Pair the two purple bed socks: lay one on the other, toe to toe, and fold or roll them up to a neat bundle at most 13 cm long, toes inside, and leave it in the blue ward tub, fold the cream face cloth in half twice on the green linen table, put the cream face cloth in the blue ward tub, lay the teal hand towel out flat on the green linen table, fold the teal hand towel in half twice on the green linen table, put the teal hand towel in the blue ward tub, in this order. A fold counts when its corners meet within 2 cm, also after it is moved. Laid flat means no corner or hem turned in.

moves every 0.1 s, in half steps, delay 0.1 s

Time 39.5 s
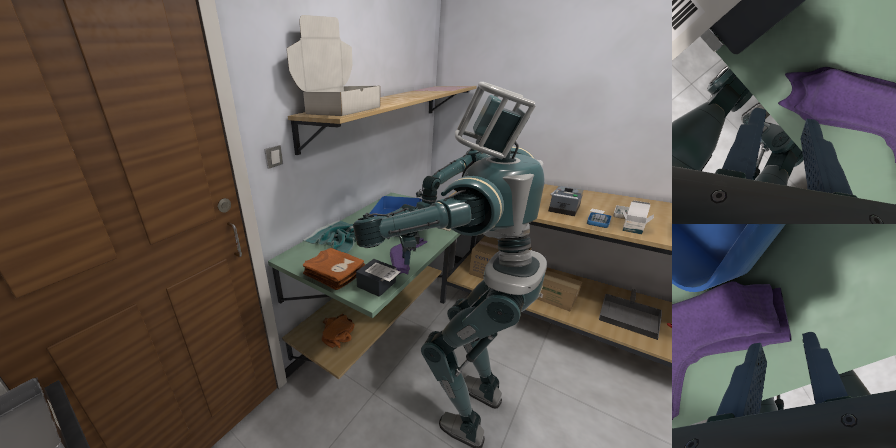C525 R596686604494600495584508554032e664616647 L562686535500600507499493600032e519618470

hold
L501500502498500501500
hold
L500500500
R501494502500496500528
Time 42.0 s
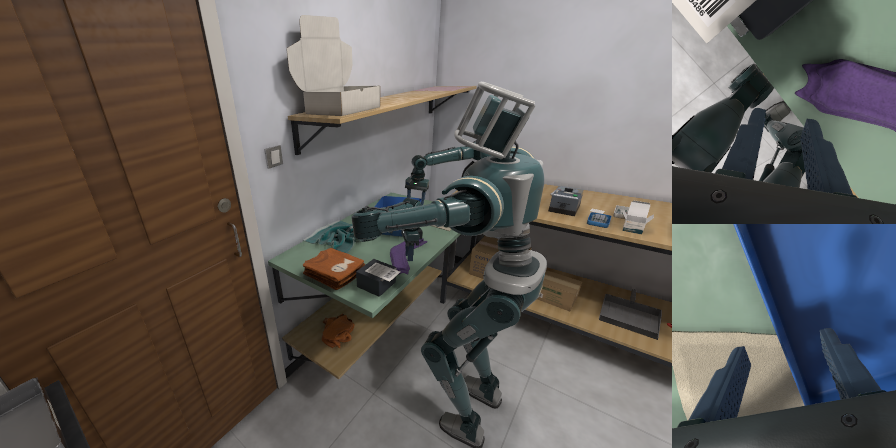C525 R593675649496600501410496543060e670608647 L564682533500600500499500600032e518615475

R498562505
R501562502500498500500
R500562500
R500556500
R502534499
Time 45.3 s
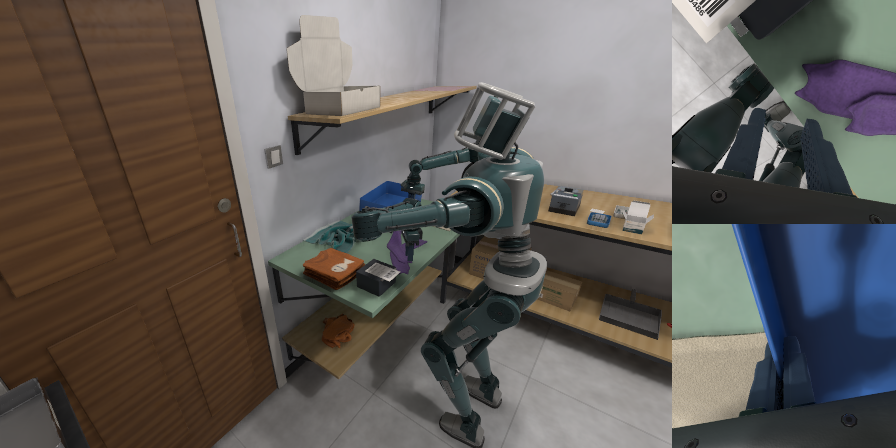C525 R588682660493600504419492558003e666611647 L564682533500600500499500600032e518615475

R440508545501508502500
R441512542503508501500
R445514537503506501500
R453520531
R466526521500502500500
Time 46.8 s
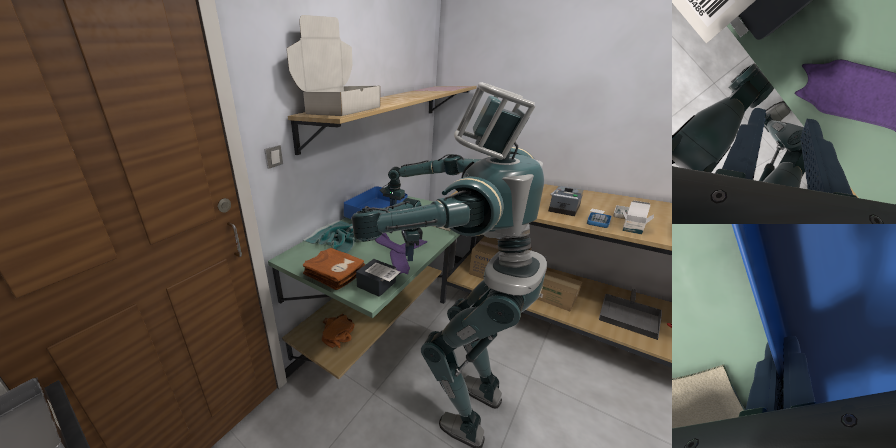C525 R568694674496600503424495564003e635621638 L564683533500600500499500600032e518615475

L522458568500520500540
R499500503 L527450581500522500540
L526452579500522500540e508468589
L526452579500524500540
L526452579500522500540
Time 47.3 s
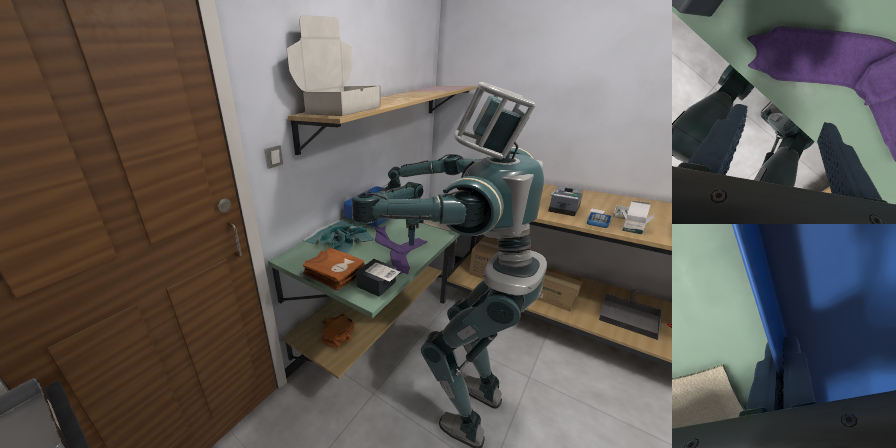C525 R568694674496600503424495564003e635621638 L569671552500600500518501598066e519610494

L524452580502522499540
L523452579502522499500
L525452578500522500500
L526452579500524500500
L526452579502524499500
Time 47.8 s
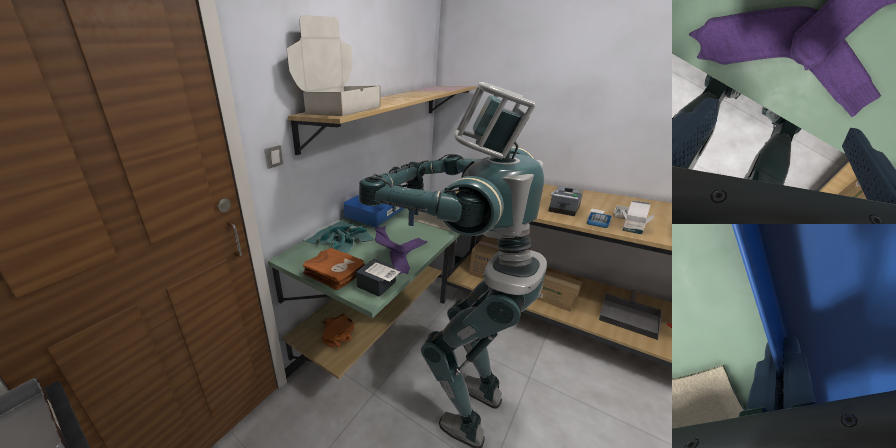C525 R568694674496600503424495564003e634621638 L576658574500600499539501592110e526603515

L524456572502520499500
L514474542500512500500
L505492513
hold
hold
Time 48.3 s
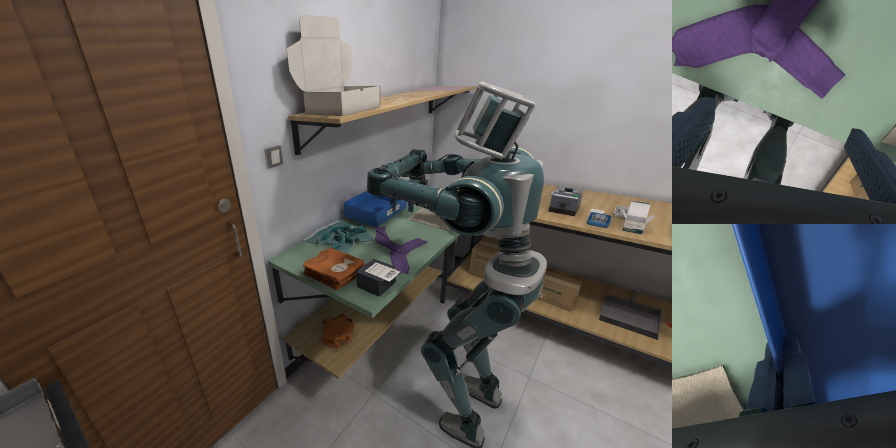C525 R568694674496600503424495564003e634621638 L580650587500600499550501587110e533599528

hold
L500500500
L486514517504514500460
L465540544509536500460e499518503
L451558564512552500460
L447562569514556501500
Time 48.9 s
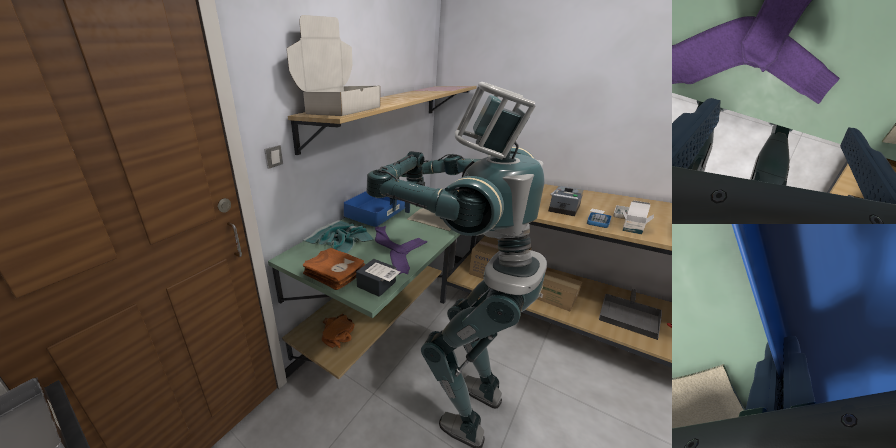C525 R568694674496600503424495564003e634621638 L576654591500600503560498580098e533601528

L447562569515558503500
L448562570514558504500
L448562570515556506500
L449562569516556507500
L447562569517556509500
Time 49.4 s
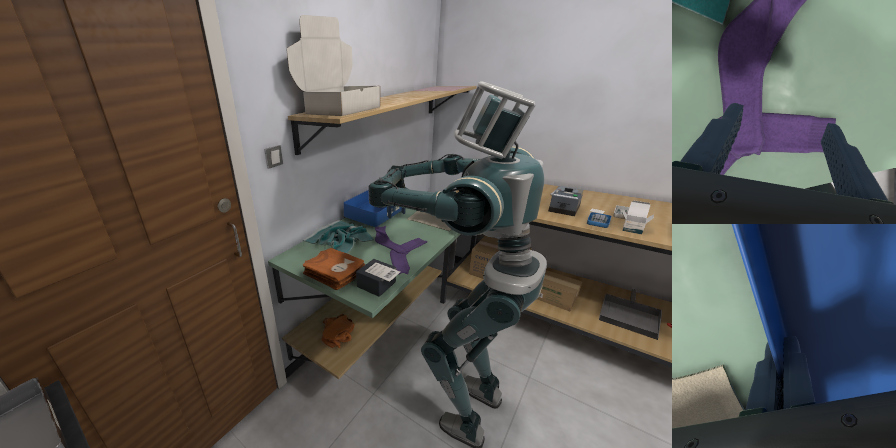C525 R568694674496600503424495564003e634621638 L562671610503599515593492537067e535613531

L448562568517554509500
L456564561515548510500
L468564545511536508500
L482564529507522505500e532530521
L492562514505510504500
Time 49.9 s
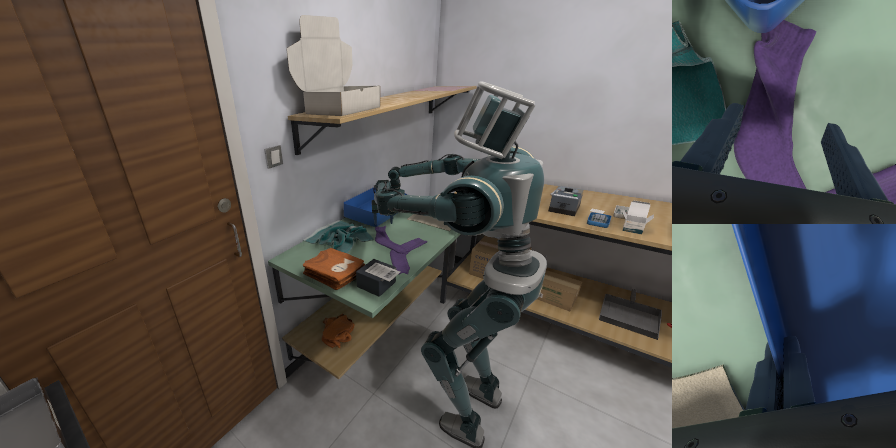C525 R568694674496600503424495564003e634621638 L549689627504596526600498491067e544624538

L497558504
L498556501
L500542500500500500500
L503520501
L500502500
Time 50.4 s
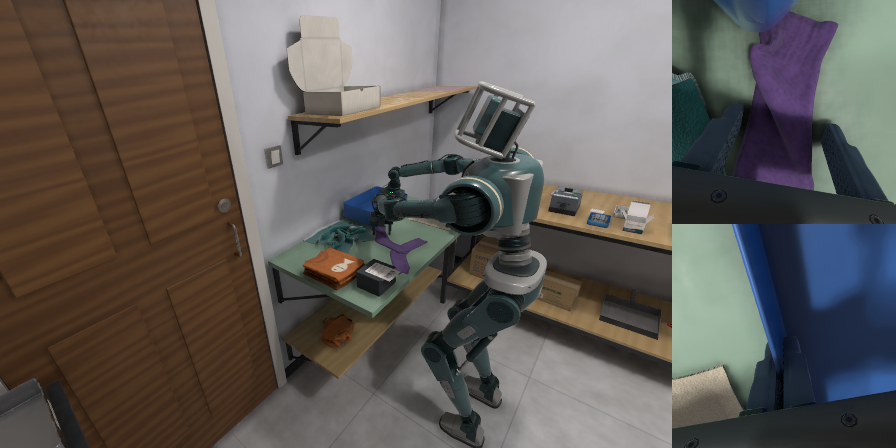C525 R568694674496600503424495564003e634621638 L548704628504596527599500486067e550632541

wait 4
L500504500
hold
hold
hold
L500504500500500500460
L500502500500500500460
L500502500501500502460
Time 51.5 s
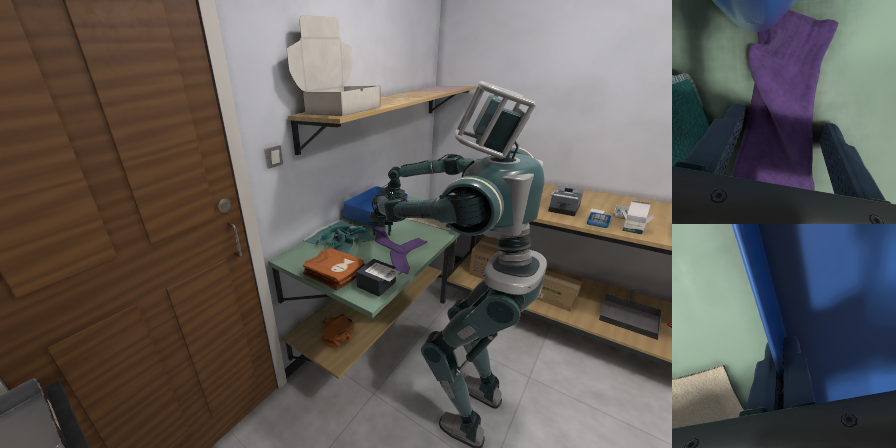C525 R568694674496600503424495564003e634621638 L548704628505596528599499486060e551632541

L500502500501500502460
L496502500501498502490
L496502500500498500490
L496504500500500500490
L500504500498500501490
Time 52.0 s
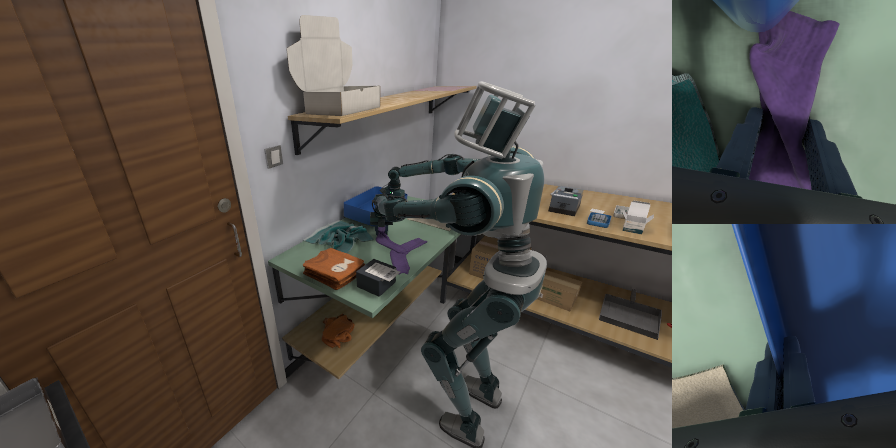C525 R568694674496600503424495564003e634621638 L548704629505596528599499486033e550632540

L497502499499500503490
L500502500500500500490
L497502499500500500490
L497504499501500502491
L497504499501500502493
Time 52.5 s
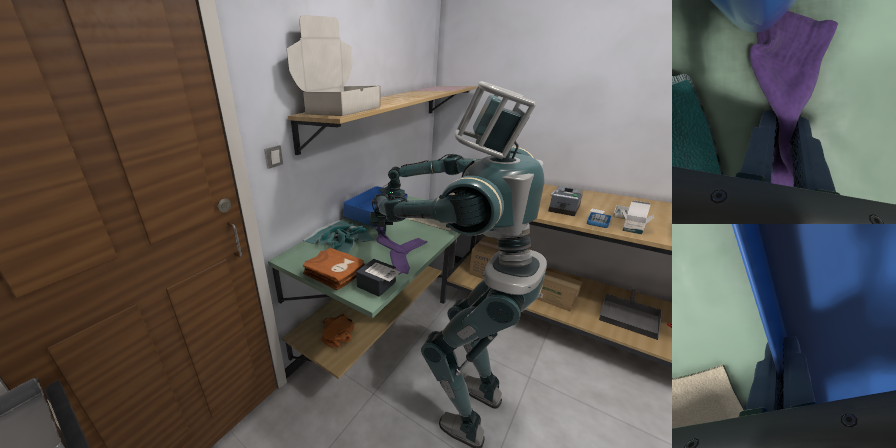C525 R568694674496600503424495564003e634621638 L548704628504596528599500486011e551632541

L496502500
hold
L497504499
hold
hold
hold
L497502499
hold
L497504499
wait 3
L497502499
hold
L497504499
hold
hold
L497502499
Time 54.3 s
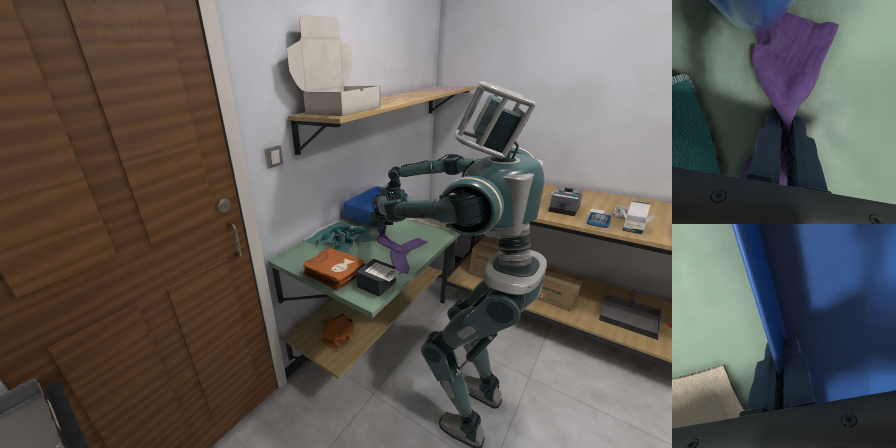C525 R568694674496600503424495564003e634621638 L548704628504596528599500486007e550632540

hold
L497504499
hold
hold
hold
L497502499
hold
L497504499
hold
hold
hold
L497502499
hold
L497504499
hold
hold
L497502499
hold
L497504499
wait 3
L497500499
L498494497
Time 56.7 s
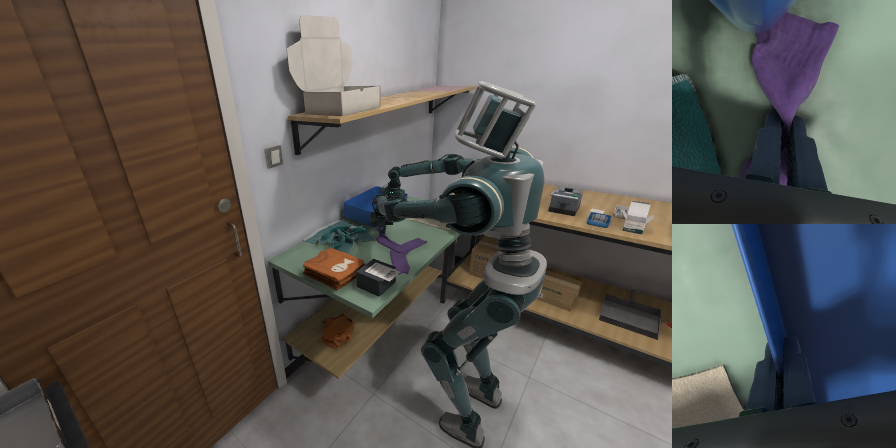C525 R568694674496600503424495564003e634621638 L548704629504596528599500486007e550632540

L500490496
L501490493500500500495
L501494490
L501498490
L500498488
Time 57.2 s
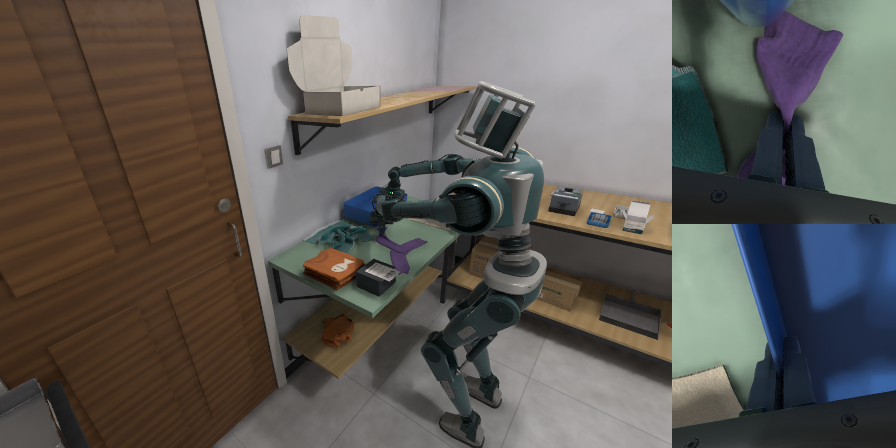C525 R568694674496600503423495564003e634621638 L548702627504596528599500486005e547631538

L500498488
L500498488
L502498487
L502498487
L502500487
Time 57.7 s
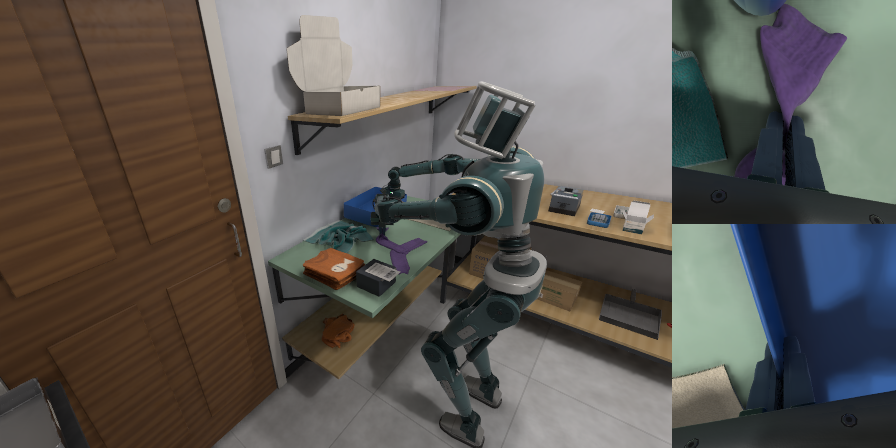C525 R568694673496600502423496563003e634621638 L548702624504596528599500486005e544631535

L502500487
L501498486
L500498484
L501500486
L501500486
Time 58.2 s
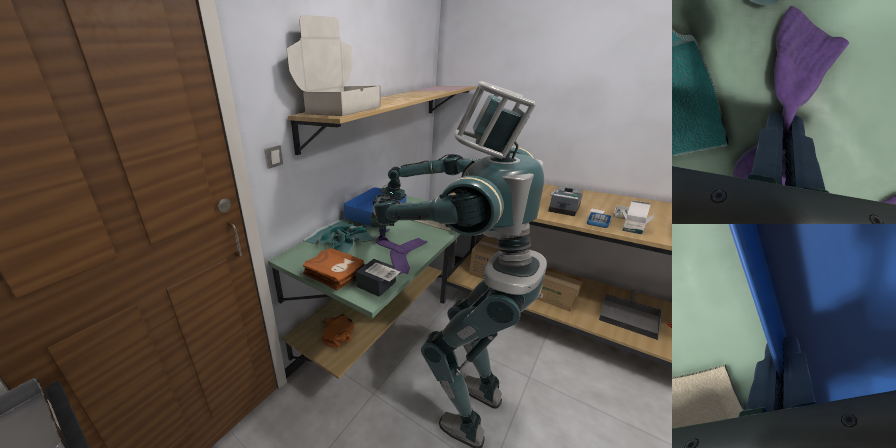C525 R568694674496600502423496563003e634621638 L548702621504596528599500486005e541631532

L500498488
L500498488
L500498488
L500498488
L501500490
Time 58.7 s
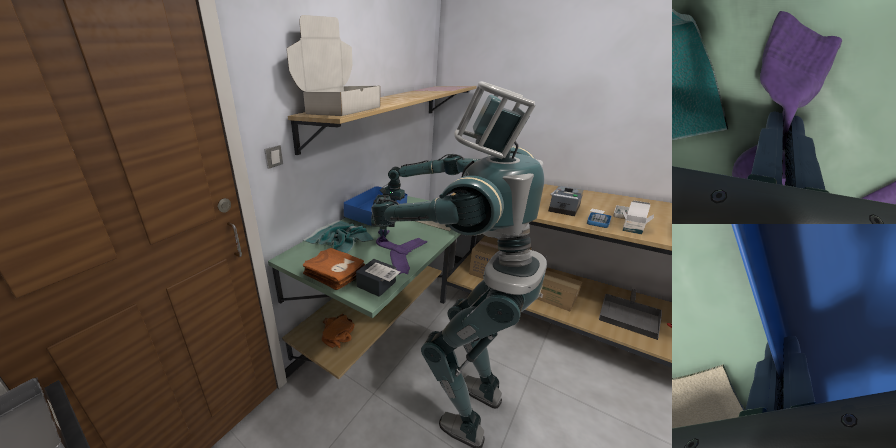C525 R568694674496600503424495564003e634621638 L548701617504596528599500486005e538631529

L500500488
L499498489
L499498494
hold
hold
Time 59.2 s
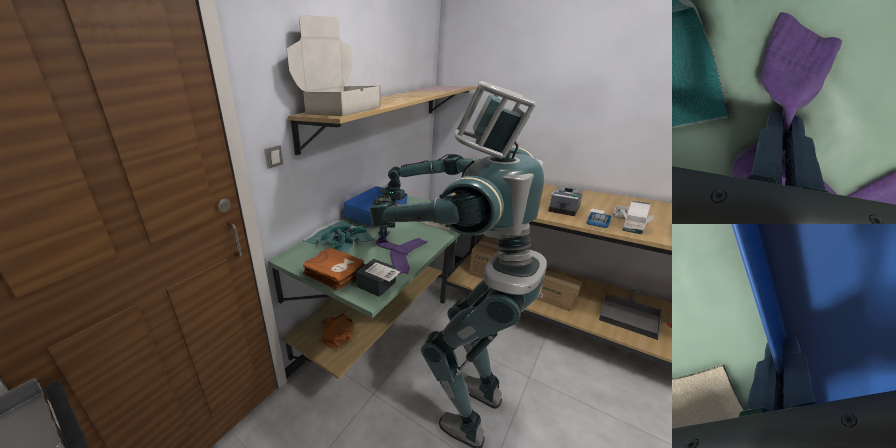C525 R568694674496600503424495564003e634621638 L548701615504596528599500486005e536630527

R498500501 L500502500
R498504501 L500508500
R498506501 L503516501
R498504501
L500504500
hold
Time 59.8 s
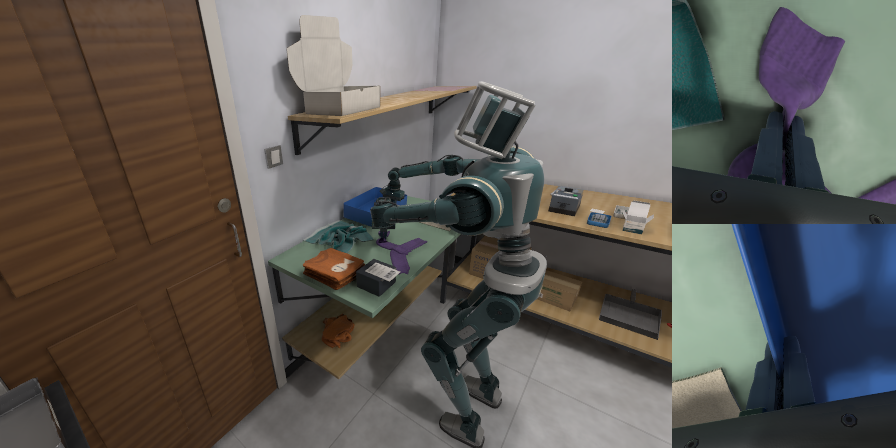C525 R567695674496600503424495564003e634622637 L549703615504596528599500486005e537632527

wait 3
R500502500
R500504500
hold
R498500501
hold
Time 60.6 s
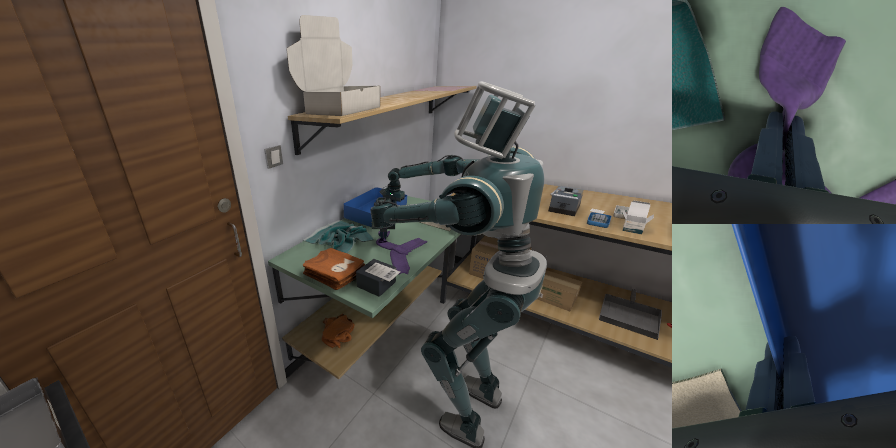C525 R568696674496600503424495564003e634622637 L548703615504596528599500486005e537632527

R500500500
hold
hold
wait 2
R498500501
R498502501
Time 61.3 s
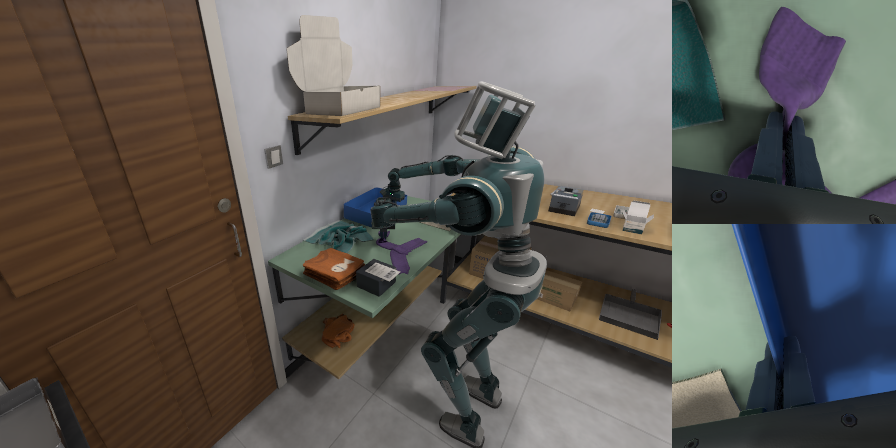C525 R568696674496600503424495564003e634622637 L548703615504596528599500486005e537632527

hold
hold
hold
R500502500498498501531 L500500500500500500540
L500500500500500500540
R500500500499500503500 L500500500500500500539
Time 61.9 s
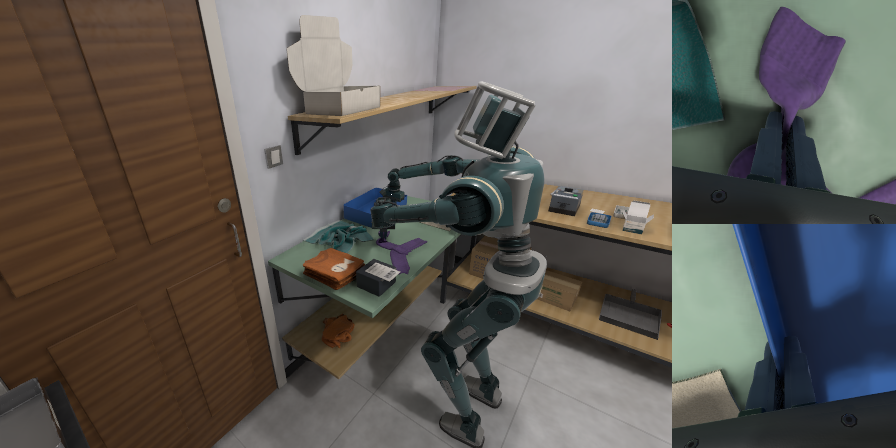C525 R568696674497600503423495564008e633623637 L548703615504596528599500486011e537632527

hold
hold
hold
hold
hold
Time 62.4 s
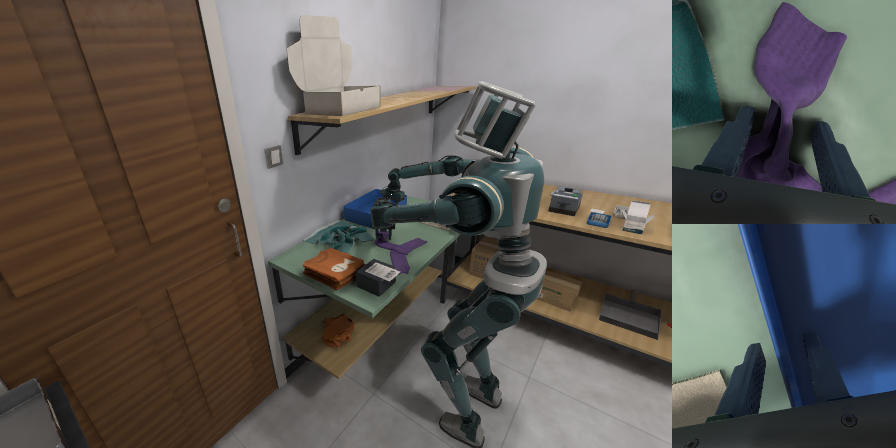C525 R568696674496600503423495564034e634623637 L548703615504596528599500486050e537632527

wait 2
R500486500 L501488497
R502458499 L501468493
R503434496500502500500e518460515 L501452486499496498500e480468488
R503426494500504500500e519456514 L503446480496490497500
R507436487498510501500e524460514 L506444469491476496500
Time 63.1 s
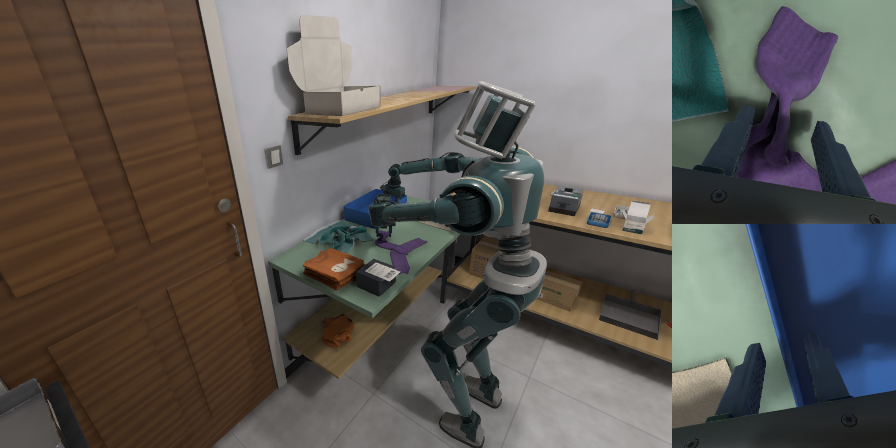C525 R568690674496600503424495564034e636618639 L549699614504596528599500486050e534628525

R505452476498520501500e525472511 L509448458486454492500
R502466471498526501500 L510452451483440489500
R502476471498528501500 L508460448481434490500
R504484470498528501500 L509464449480434493500
R502484471498528501500 L510466451479434496500
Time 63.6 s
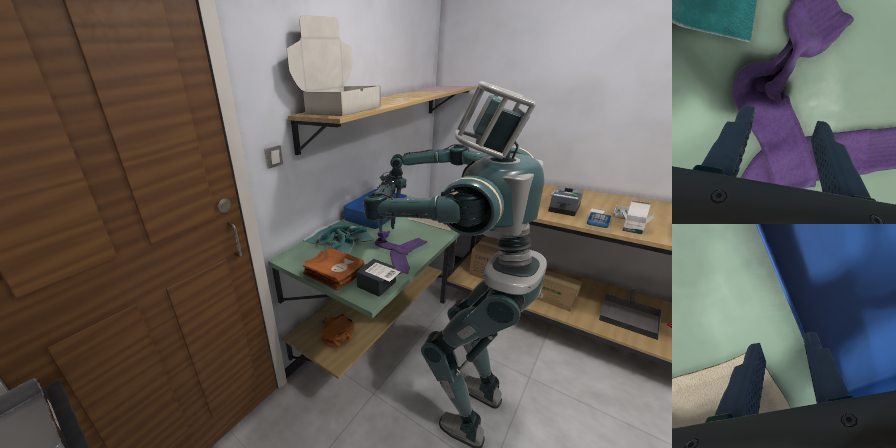C525 R569675668496600503437495578034e642611642 L551683602502599516595493530050e529620521

R500486470498528501500 L511468457482434496500e494478494
R498492467497530502500 L514472467487432498500e496482497
R495498466497532502500 L521478477490430499500e501484506
R492502465497532499500 L526482485493432499500
R487504464497532499500 L528486493496432500500
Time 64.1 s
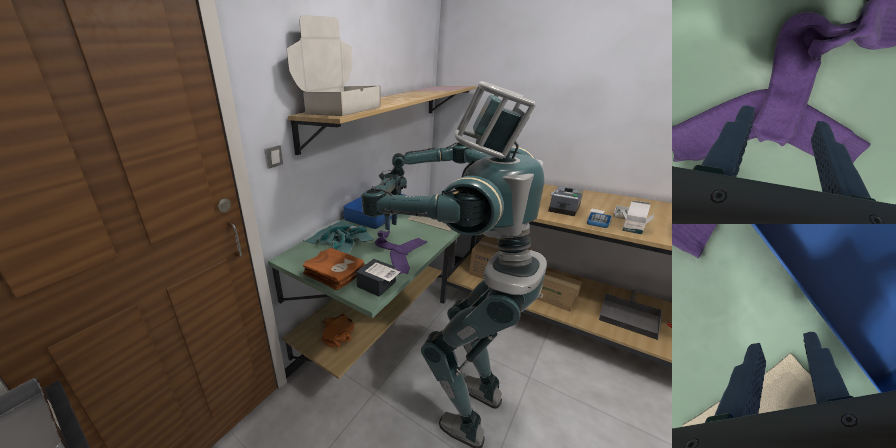C525 R569673659495600502462496592034e645609643 L555675591500600502557498582050e528615520

R486508462497534499500 L530490501498430501500
R486512462497534499500e484498495 L532492505500432500500
R483512461497534499500 L533492507500432500500
R483510461497534499500 L533492507501430502500
R486510462496534497500 L533492507501430502500
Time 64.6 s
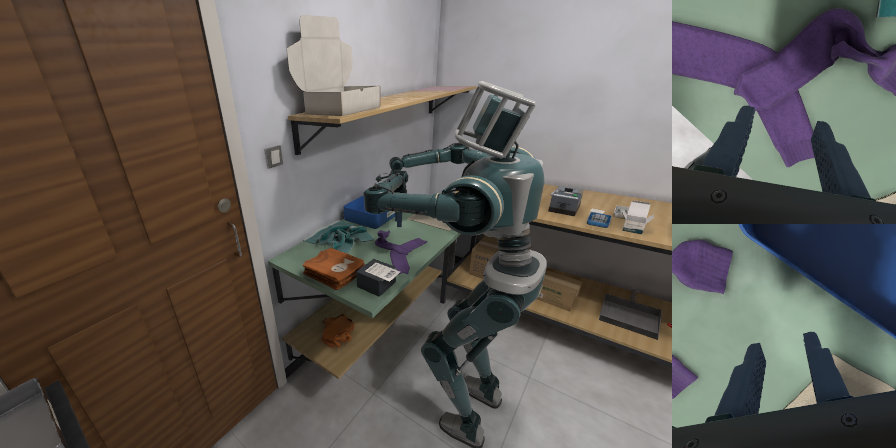C525 R565675649497600501493499600034e641609642 L563672591500600499496501600050e530615524

R484510463496536497500 L533492507500430500500e511494517
R484510463497536499500 L533492507500432500500
R488508470498526501500 L524492505501448502500
R495504487500512500500 L513496502503474501500
hold
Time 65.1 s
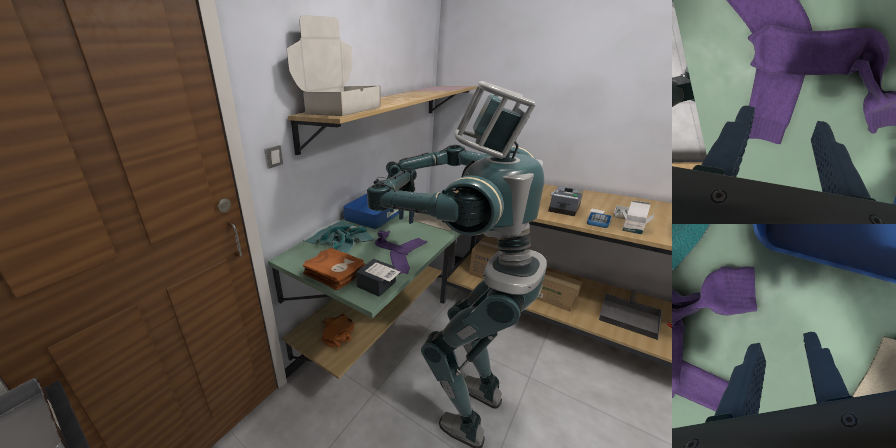C525 R562677639499600499524501597034e636611640 L572670593500600499439500579050e534614529

R500500500
hold
R489510492499506503500 L495518487497496499484
R470528480501518506500 L490548465496488497500
R460542474504524507500 L486570450498482497500
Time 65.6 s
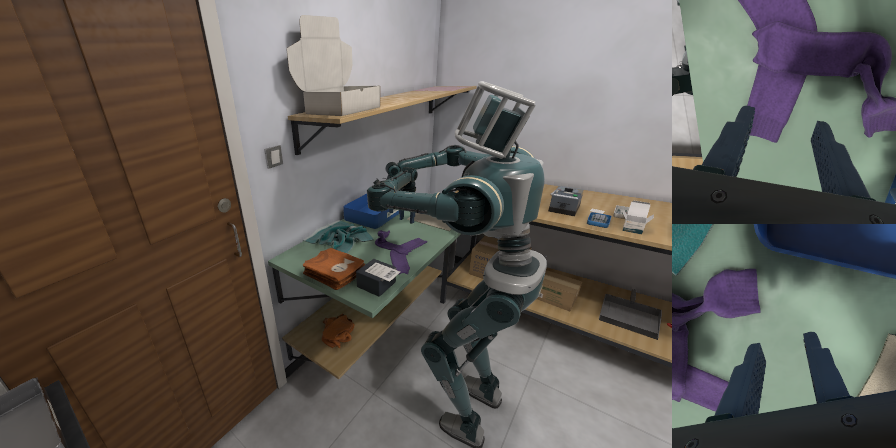C525 R561678638498600499527501596034e635611639 L572671592500600499435500576045e533615528

R460544474505524509500e468516483 L487574448499482498500
R468548479504520507500 L490570457497486499500e491568459
R479552487503514505500 L494564473497492499500e502578467
R489556492 L496558484500496500500e508562477
R496554497499502503500 L499552494500498500500
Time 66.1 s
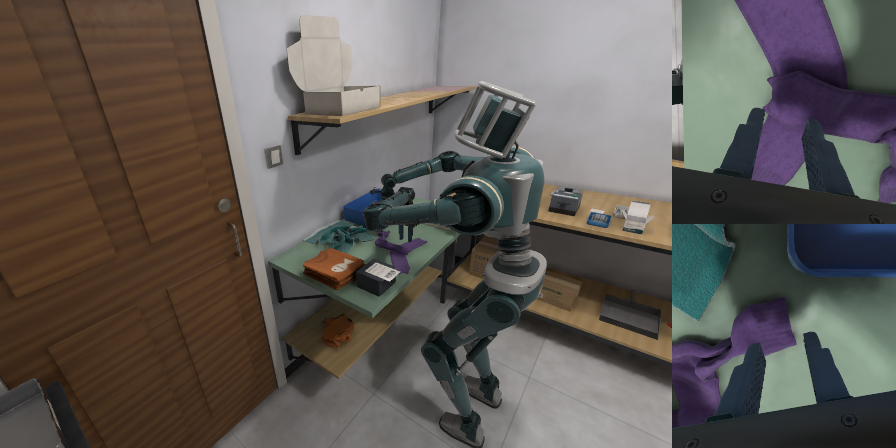C525 R551691631493600504546500589034e628617635 L569690581502600498426503567034e530631517

R499550498 L500546500
R500550500500500500500 L500546500
R500538500 L500536500
R500516500 L500516500
hold
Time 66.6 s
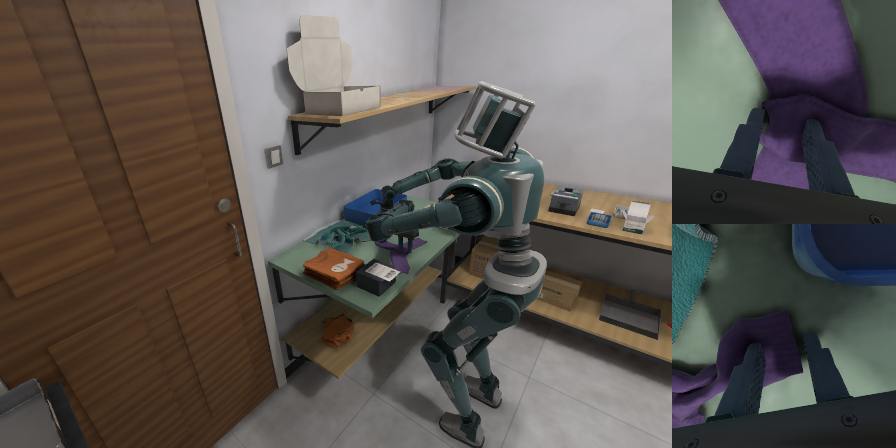C525 R551705631492600503547501588034e626625632 L569703580502600498425503566034e532639515

hold
R500502500
hold
hold
L500502500
R500504500
L500504500
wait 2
R500502500500500500466 L500502500500500500490
L500502500500500500490
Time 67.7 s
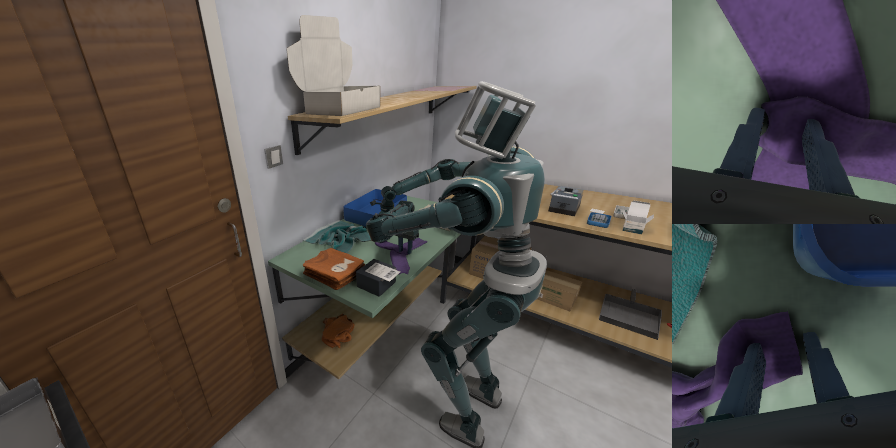C525 R551705631492600503547501588034e626625632 L569704580502600498425503566034e532639515

L500502500500500500490
L500502500499500498490
L500504500499500498490
R501504502 L502504499500500500493
L502502499500500500495
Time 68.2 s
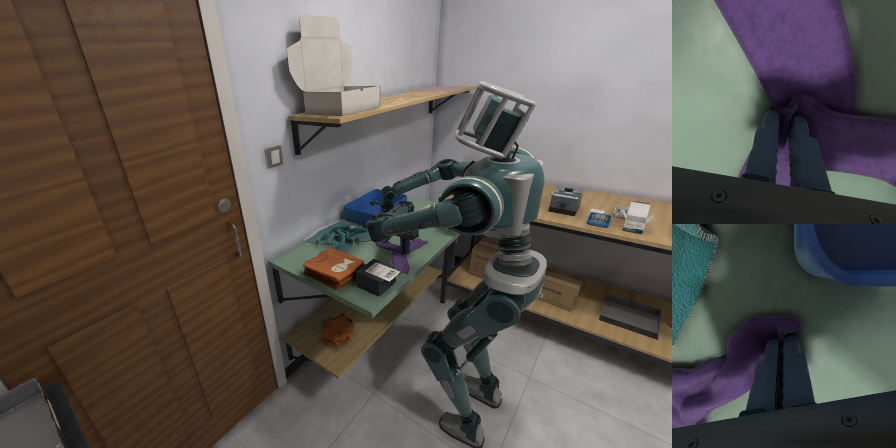C525 R551705631492600503547501588003e626625632 L569704580502600498425503566011e532639515

hold
L500504500
R503502501
hold
hold
R500504500
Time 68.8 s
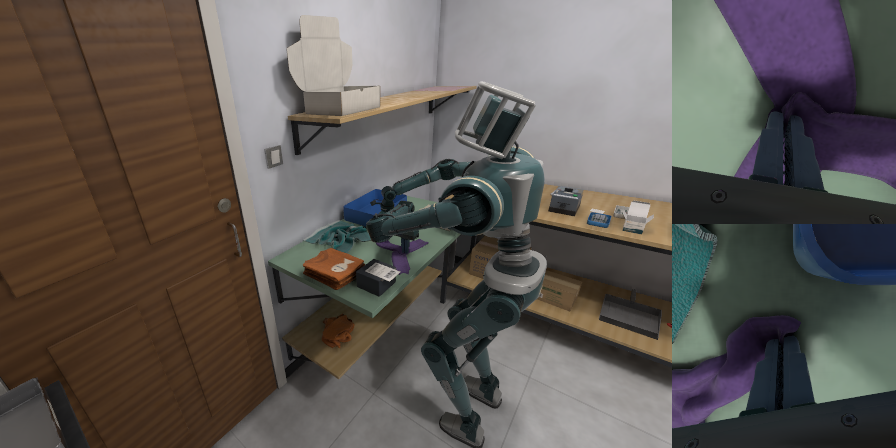C525 R551705631492600503547501589002e626625632 L569704580502600498425503566004e532639515

hold
hold
L500502500
hold
R500502500 L500504500
hold
hold
hold
R500504500 L499502498
hold
L500504500
hold
hold
R500502500
hold
hold
R500504500 L500502500
hold
hold
hold
R500502500 L500504500
hold
hold
R500504500
hold
hold
L500502500
hold
R500502500 L500504500
hold
hold
R500504500
L500502500
hold
hold
L500504500
R500502500
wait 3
R506476499501504497500 L491478496501506502500
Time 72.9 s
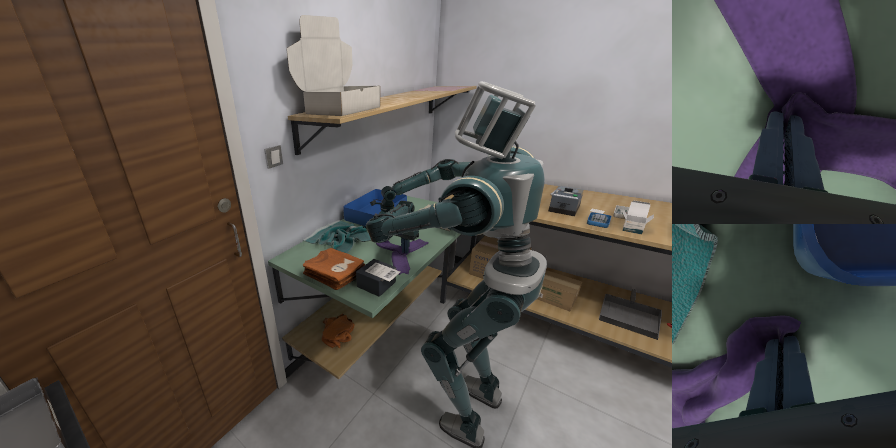C525 R551705631492600503547501589002e626625632 L569704580502600498425503566004e532639515

R512450498500508496500 L479452491501512502500
R513436495500510496500 L476442490501516502500
R513444495499510494500 L479448491504516503500
R508466498 L485468494
hold
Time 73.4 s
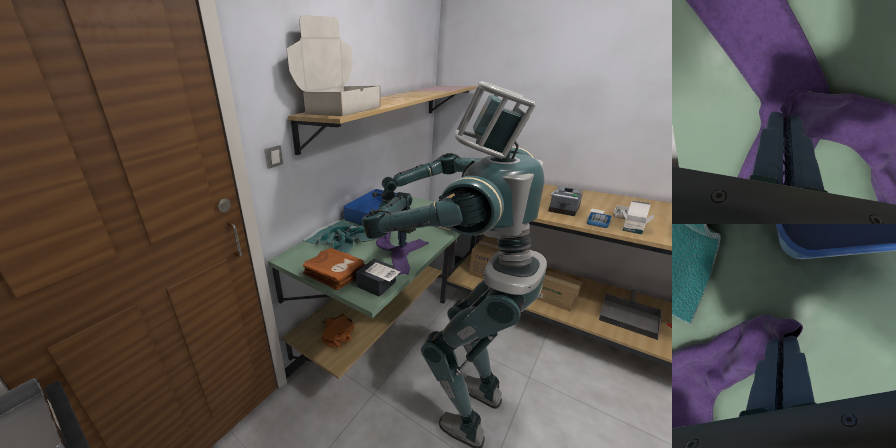C525 R554692630496600504553499585002e629619635 L564692577500600500433500574004e528634512

R502500499
hold
R500500500
hold
R500494496500502500500 L496494500500504500500
R504466479499510498500 L477466496500514500500
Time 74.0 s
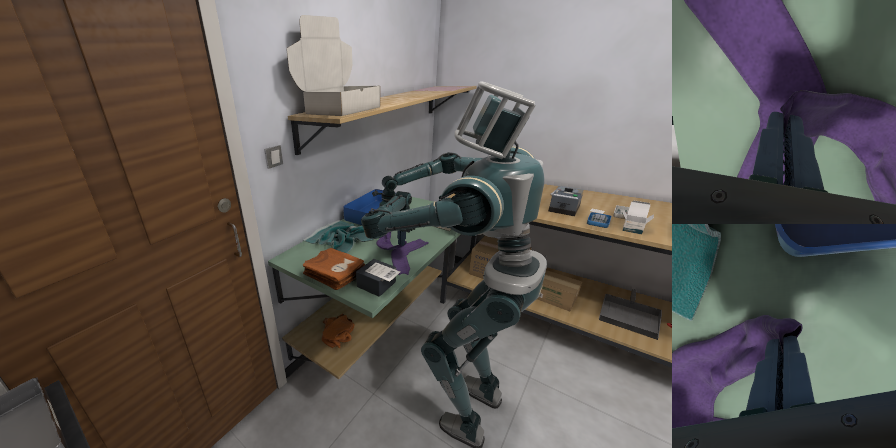C525 R554691630496600503553499585002e629618635 L564691577500600500433500574004e528633511

R509438463495518496500e500464504 L458438491498524501500
R511428455495520496500e500458504 L448428485497532499500
R511434455496522497500e502466503 L442432482499534498500e476452465
R510438456496522497500e502470503 L435438477500538500500
R511444457499522498500e500470500 L431444470500540500500e490474478
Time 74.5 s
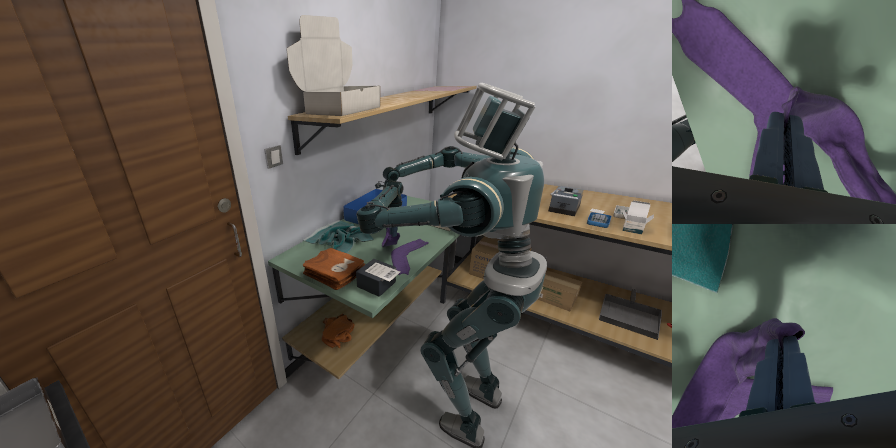C525 R557677621499600501565500576002e630610636 L553676574500600499452501588004e523623505

R512450456499522498500 L426450466499540498500e482470446
R511456462500520500500 L431456467499536498500
R506472478500512500500 L460472481500522500500
L490492494
hold
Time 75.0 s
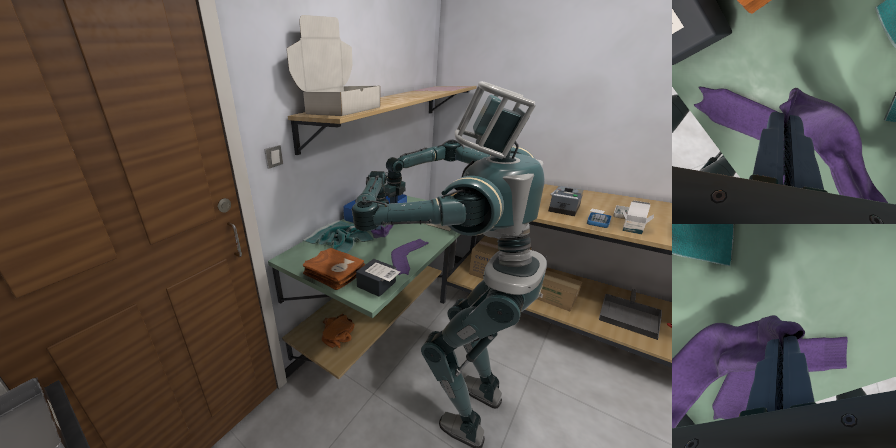C525 R559664611500600501578499563002e630604636 L536664567500600500482500598003e519615494

R500502500
hold
hold
R523532492498506501500 L519532485500508500500
R547562481498510501500 L537562468500516500500
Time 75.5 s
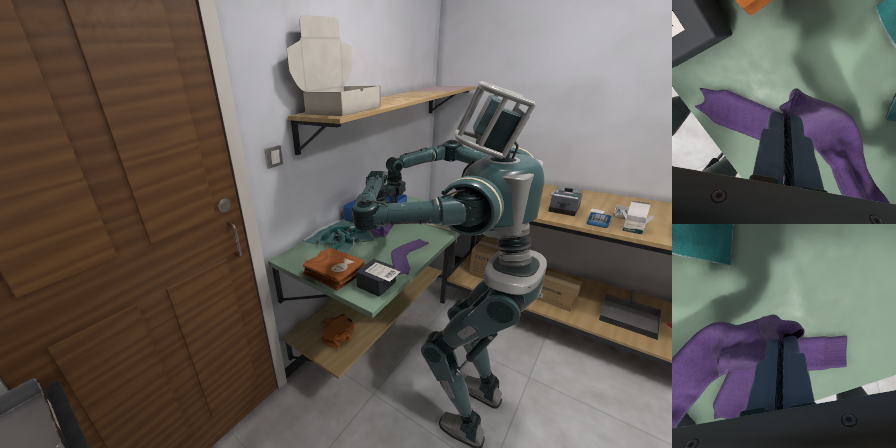C525 R559664611500600501578499563002e630604636 L536664567500600499483501598003e519615494

R556570481497510504500 L543572462504516500500
R552566483495508507500 L541568463507514501500
R550564486492508511500 L539564463511510499500
R548560487489506513500e562526521 L536560466515508498500
R546554488488502516500e564526517 L534556467519506501500
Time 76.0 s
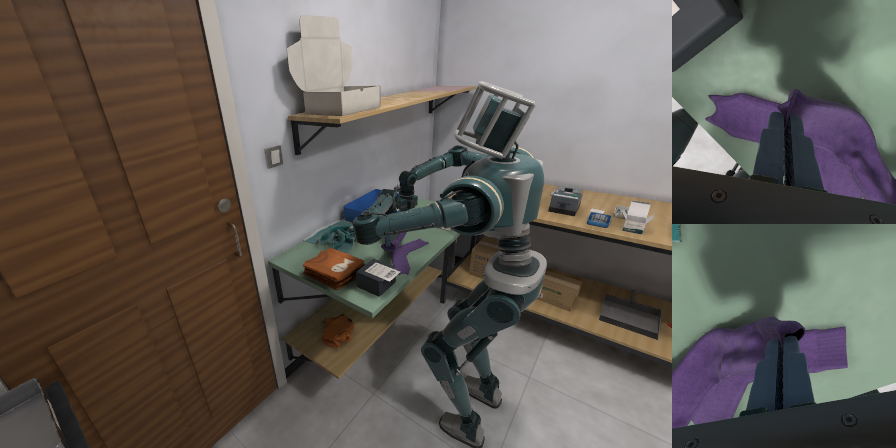C525 R573682606495600497583506556002e642613642 L547682557500600505496495600003e519625484

R543550487487502518500 L533550468521504500500
R540546489487502518500 L529544470520504498500
R536542491487500518500 L527542474518502499500
R534540491489500517500 L525542475519500501500e513516454
R532536491490500515500 L524536477519500501500
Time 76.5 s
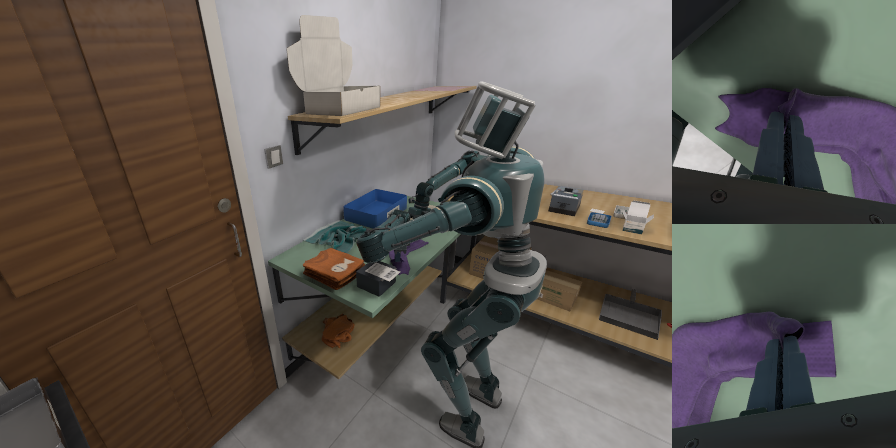C525 R585695603478597486581526553002e660621646 L555695549500597523499477597003e522632469

R519522494494500510500 L516520487
L506506494
L500502500
hold
hold
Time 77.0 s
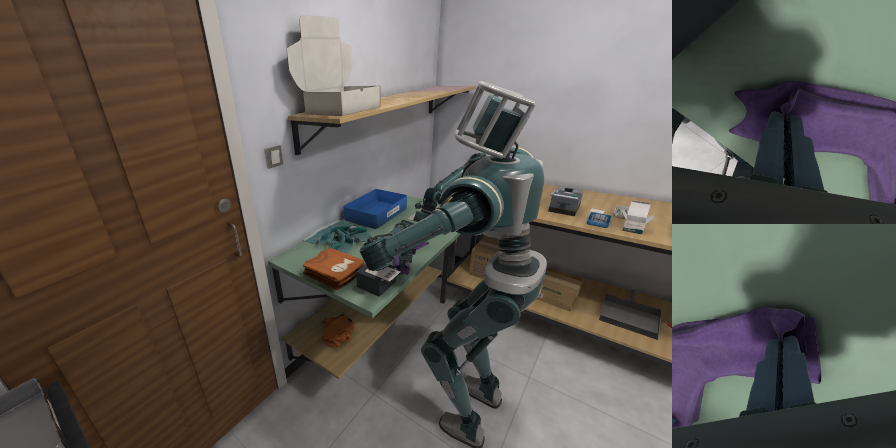C525 R589700602471594481579534551002e668624645 L559700546500595531499469595003e524634464

R501500502500500500530 L500500500500500500528
hold
R500500500
hold
hold
